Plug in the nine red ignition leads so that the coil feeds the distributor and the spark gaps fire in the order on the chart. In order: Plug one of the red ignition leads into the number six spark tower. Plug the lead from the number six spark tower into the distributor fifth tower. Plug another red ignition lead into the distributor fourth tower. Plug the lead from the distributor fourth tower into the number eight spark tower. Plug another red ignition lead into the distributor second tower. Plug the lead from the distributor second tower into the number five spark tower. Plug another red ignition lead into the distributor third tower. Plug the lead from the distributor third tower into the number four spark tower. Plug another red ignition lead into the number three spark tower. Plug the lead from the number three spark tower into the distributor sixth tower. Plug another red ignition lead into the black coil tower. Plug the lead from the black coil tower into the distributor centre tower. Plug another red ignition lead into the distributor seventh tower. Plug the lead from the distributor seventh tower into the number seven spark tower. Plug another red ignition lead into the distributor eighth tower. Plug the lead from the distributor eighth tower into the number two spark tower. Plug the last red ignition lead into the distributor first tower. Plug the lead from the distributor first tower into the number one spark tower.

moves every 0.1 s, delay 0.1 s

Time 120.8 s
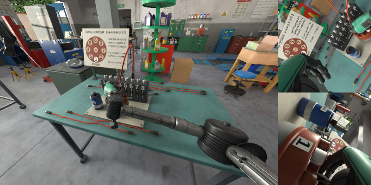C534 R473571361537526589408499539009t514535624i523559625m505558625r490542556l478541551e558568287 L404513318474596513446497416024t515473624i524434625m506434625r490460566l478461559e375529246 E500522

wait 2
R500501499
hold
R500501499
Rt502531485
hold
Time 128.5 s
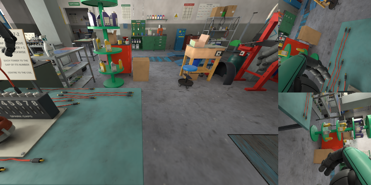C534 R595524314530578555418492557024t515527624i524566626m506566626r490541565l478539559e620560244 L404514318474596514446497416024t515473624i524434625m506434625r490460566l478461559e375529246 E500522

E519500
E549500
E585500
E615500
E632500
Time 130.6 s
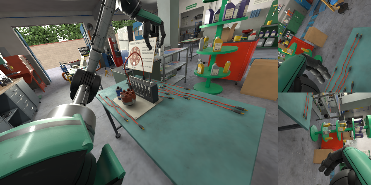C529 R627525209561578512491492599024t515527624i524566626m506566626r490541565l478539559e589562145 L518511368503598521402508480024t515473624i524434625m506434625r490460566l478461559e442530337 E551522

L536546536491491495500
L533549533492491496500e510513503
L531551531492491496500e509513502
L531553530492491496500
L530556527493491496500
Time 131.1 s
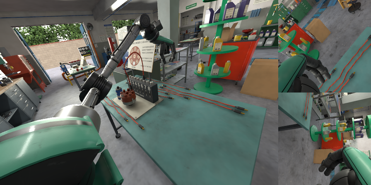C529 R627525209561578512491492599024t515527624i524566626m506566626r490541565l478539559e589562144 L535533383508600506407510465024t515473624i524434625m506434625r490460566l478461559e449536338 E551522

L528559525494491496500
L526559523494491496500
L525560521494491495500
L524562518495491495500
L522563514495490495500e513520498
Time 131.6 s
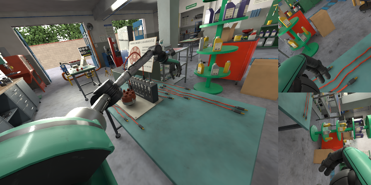C529 R627525209561578512491492599024t515527624i524566626m506566626r490541565l478539559e589562144 L551566396516599493415510448024t515473624i524434625m506434625r490460566l478461559e458546339 E551522

L520564510495490496500e511520496
L517562506495491496500e511521496
L512551501496494497500e508519496
L507534498498496497500
L503517498
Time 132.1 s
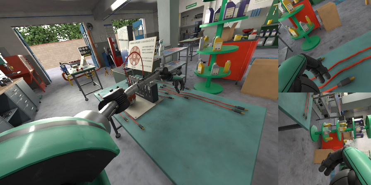C529 R627525209561578512491492599024t515527624i524566626m506566626r490541565l478539559e589561144 L560594399523597487423510436024t515473624i524434625m506434625r490460566l478461559e465556337 E551522

hold
L500500499500500500500
hold
L501500500
L506502498500501500500
L512505495500502500500
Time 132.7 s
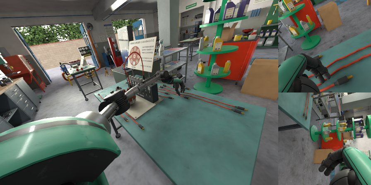C529 R627525209561578512491492599024t515527624i524566626m506566626r490541565l478539559e589561144 L561598399524596487425510435024t515473624i524434625m506434625r490460566l478461559e465558337 E551522

L516506494500502500500
L516506494500502500500
L511508495
L505509496
L501510497
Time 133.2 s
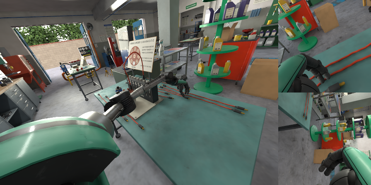C529 R627525209561578512491492599024t515527624i524566626m506566626r490541565l478539559e589561144 L568602396524596486422510438024t515473624i524434625m506434625r490460566l478461559e471559335 E551522

L501509498
L501508499
L500505500
hold
L499501500
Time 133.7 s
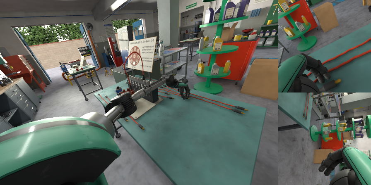C529 R627525209561578512491492599024t515527624i524566626m506566626r490541565l478539559e589561144 L569606395524596486423510438024t515473624i524434625m506434625r490460566l478461559e472561335 E551522

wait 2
Lt499495500i500505500m500505500
hold
Li500505500m500505500
Lt500496500i500505500m500505500
Lt500496500i500505500m500505500
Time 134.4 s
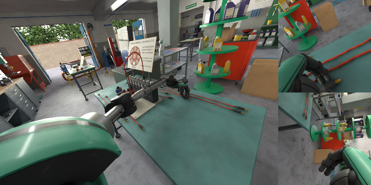C529 R627525209561578512491492599024t515527624i524566626m506566626r490541565l478539559e589561144 L568606395524596486423510437014t515468624i524439625m506438626r490460566l478461559e472561335 E551522

Lt500498500i500501500m500501500
L500501500t501491497i499504498m500504497r500500499
L500502500t502482493i498508496m500508495r500500497l501499498
L501502500t502475489i497512495m500512493
L501502500m499512495r500500497l501499497
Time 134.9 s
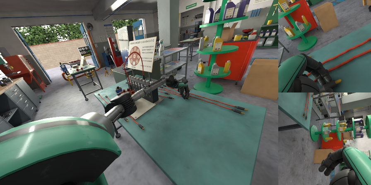C529 R627525209561578512491492599024t515527624i524566626m506566626r490541565l478539559e589561144 L568606395524596486423510437010t516466624i524441625m506441625r490460565l478461559e472561335 E551522

Lt502477491m499512495r500500497
Li498512496l500500498
L500503500r500500497l500500498
hold
Lr500499497l500499498
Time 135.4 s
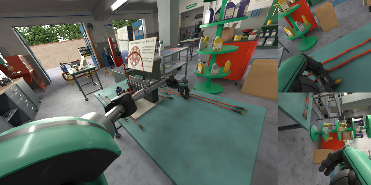C529 R627525209561578512491492599024t515527624i524566626m506566626r490541565l478539559e590561145 L569606395524596486423510437009t515465624i524442625m506441625r490460560l479460555e472561335 E551522

hold
Lr500499498l500499498
hold
Lr500499498l500499498
L501494500
L501481499502499500500
L510469489504500499500t502481493i498509497m499511495r499499499
L523465471505503499500t501485495i499507498m500509496
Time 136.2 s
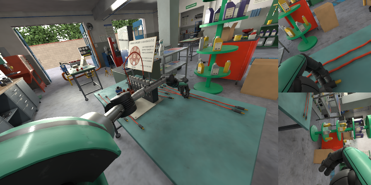C529 R627525209561578512491492599024t515527624i524566626m506566626r490541565l478539559e589561144 L569603395524596487423511437008t515465624i524442625m506441625r490458556l478458551e471560335 E551522

L535468456505506498500m500509496
L539474449505507497500t501482493i498509496m500510495r500499500
L539481446505508497500t502479492i498510496m499511495e510498499
L538484445505508496500t502477491i498511496m499512494e512498498
L537486444505509495500
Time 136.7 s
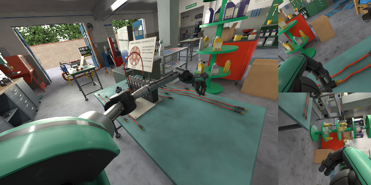C529 R627525209561578512491492599024t515527624i524566626m506566626r490541565l478539559e589561144 L585589374527596494418520446009t515465624i523442625m506441625r490457556l478458551e472558335 E551522

L535487442505509495500t502481493i498509497m500511495
L533489441505509494500t501485495i498507498m500509496
L531490440505509493500
L529491439505510492500i499507497e517505493
L528492438505510492500e518505492
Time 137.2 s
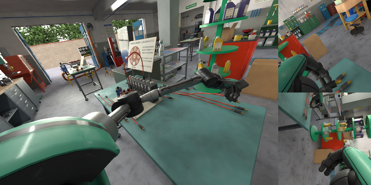C529 R627525209561578512491492599024t515527624i524566626m506566626r490541565l478539559e589561144 L604582343536593498413533462009t515465624i524442625m507441625r490457556l478458551e481560333 E551522

L525492438505510491500
L523493436505511490500
L520492436505512489500
L516493435505512488500
L511493434505513486500e511517486
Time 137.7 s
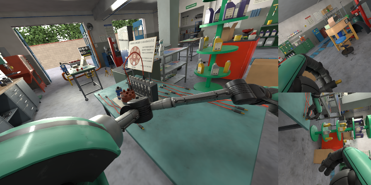C529 R627525209561578512491492599024t515527624i524566626m506566626r490541565l478539559e589561144 L617578309551586498415550483009t515466624i524442625m507441625r490457556l478458551e490565327 E551522

L505493433506514483500e507521486
L495494438506515481500t501483494e497527486
L482496447505516479500
L465495466505515476500t502480493i498508497m499511495
L447497488505512475500t502478491i498510496m499512494
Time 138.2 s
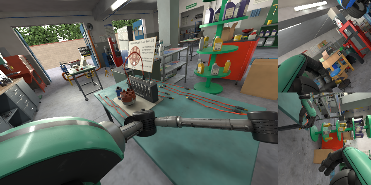C529 R627525209561578512491492599024t515527624i524566626m506566626r490541565l478539559e589561144 L619574279571570491431572506009t515465624i524442625m507441625r490457556l478458551e490578320 E551522

L437499506505508477500t502477491m499513494
L434500517505505479500
L434501523505503481500
L436501526506501483500
L438501529506500484500
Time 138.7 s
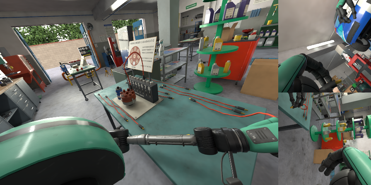C529 R627525209561578512491492599024t515527624i524566626m506566626r490541565l478539559e589562144 L587570279593534483471593523008t516465624i524442625m507441625r490457556l478458551e456595314 E551522

L439501531507499485500
L439501532508498487500
L440500533508497488500
L440499533509497489500
L440499533509496491500e456479478
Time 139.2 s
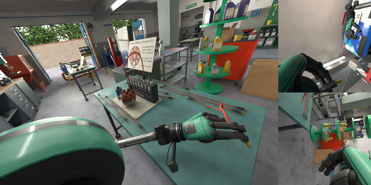C529 R627525209561578512491492599024t515527624i524566626m506566626r490541565l478539559e589562144 L554570295599511489494593536008t516465624i524442625m507441625r490457556l478458551e423592303 E551522

L441498534510496492500e461479477
L441498534511496493500e467480476
L441497534511496495500
L440497534511495496500
L440496534511494497500
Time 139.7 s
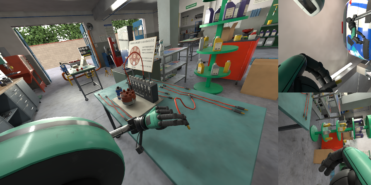C529 R627525209561578512491492599024t515527624i524566626m506566626r490541565l478539559e589561144 L522569312600499496502585553008t516465624i524442625m507441625r490457556l478458551e403581290 E551522

L440495534512494499500
L440493535512493501500
L440492535512492502500
L441491536513491503500
L442490537513490503500
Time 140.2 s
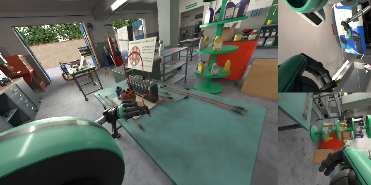C529 R627525209561578512491492599024t515527624i524566626m506566626r490541565l478539559e589561144 L491566330600500508495571570008t516465624i524442625m507441625r490457556l478458551e396574279 E551522

L444489540513490505500e495490501
L447488543513489506500e496488509
L454488549513488507500e498487518
L462488555514486508500
L474488561513486509500
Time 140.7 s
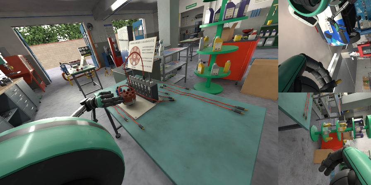C529 R627525209561578512491492599024t515527624i524566626m506566626r490541565l478539559e590561144 L463562351596506526474551582008t516465624i524442625m507441625r490457556l478458551e394569281 E551522

L485489565513486510500
L495492568512486511500
L503495569512487512500
L511500568511488513500
L519506565511489514500
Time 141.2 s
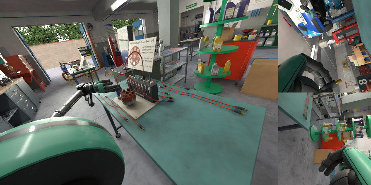C529 R627525209561578512491492599024t515527624i524566626m506566626r490541565l478539559e589562144 L455559385586516549448525582008t516465624i524442625m507441625r490457556l478458551e399560302 E551522

L521510553510491513500i498509497m499513493
L518512535507495511500
L511511518504497507500
L505504507
L501500502t501480492i498507498m498511494
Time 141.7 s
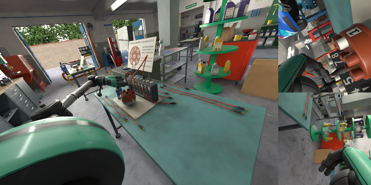C529 R627525209561578512491492599024t515527624i524566626m506566626r490541565l478539559e589561144 L464566408576525560437502578008t516465624i524443625m507441625r490457556l478458551e408550318 E551522

Lt500484494i499504498m498509495
hold
Li499505498m500509496
hold
L500498500
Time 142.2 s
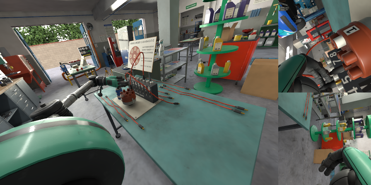C529 R627525209561578512491492599024t515527624i524566626m506566626r490541565l478539559e589561144 L464566409575525561436502577008t515465624i524442625m506441625r490457556l478458551e408550318 E551522

hold
hold
hold
hold
hold
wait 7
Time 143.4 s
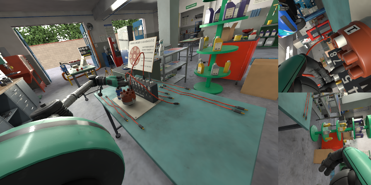C529 R627525209561578512491492599024t515527624i524566626m506566626r490541565l478539559e589561144 L464565409575525561436502577009t515465624i524442625m506441625r490457556l478458551e408550318 E551522

hold
L499503499498500503500
L497506499496500505500
L496507499495500506500
L496507499495499505500
L497506499497499503500
L498504499
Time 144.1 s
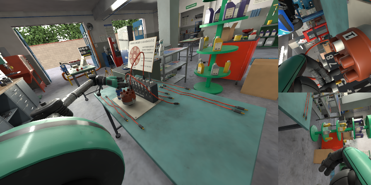C529 R627525209561578512491492599024t515527624i524566626m506566626r490541565l478539559e589561144 L463569408573534560436502577009t515465624i524442625m506441625r490457556l478458551e409549318 E551522

L500503500
L500504500
L500504500
L500504500
L500503500
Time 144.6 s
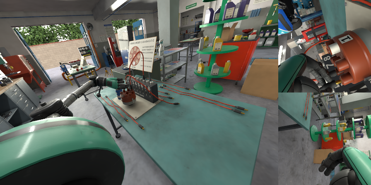C529 R627525209561578512491492599024t515527624i524566626m506566626r490541565l478539559e589561144 L462571408572535560436502577008t515465624i524442625m506441625r490457556l478458551e408549318 E551522

Li499506498m499511494
Lt501482493i499507498m499513494
Lt502479492i498508497m499514493
Lt502478491i498508497
hold
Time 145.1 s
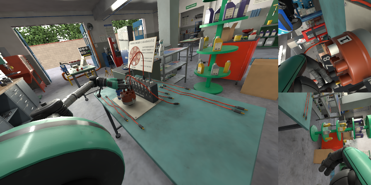C529 R627525209561578512491492599024t515527624i524566626m506566626r490541565l478539559e589561145 L462572408572535560436502577008t515465624i524443625m505441625r490457556l478458551e408549318 E551522

L500501501499500500500t503474489i498510496m500515492
L500503501498500501500t503472487i498512495m500516491
L500505501497500501500t503470486m500517491
L500507501496500501500
L500509502494500501500
